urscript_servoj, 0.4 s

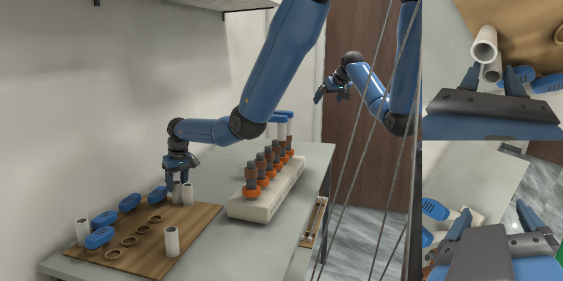R joints 24 -3 131 0 -83 0, 489 -398 314, 65 -29 -71, -40 -91 0, 94. L joints 6 24 60 1 -73 -7, 619 270 71, 21 0 -98, 0 100 0, 48. Torso joints 768. Base. Camera -384 793 542, 80 -54 -27, -57 -82 -5
servoj([0.4218, -0.0597, 2.2845, 0.0038, -1.4403, -0.0052]) # right
rq_move(0) # right
servoj([0.1089, 0.4233, 1.0505, 0.0195, -1.2661, -0.1143]) # left
rq_move(125) # left
set_torso([0.768])
set_base([0.000, 0.000, 0.0000])

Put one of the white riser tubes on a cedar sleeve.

rq_move(184) # left
set_base([0.000, 0.000, 0.0001])
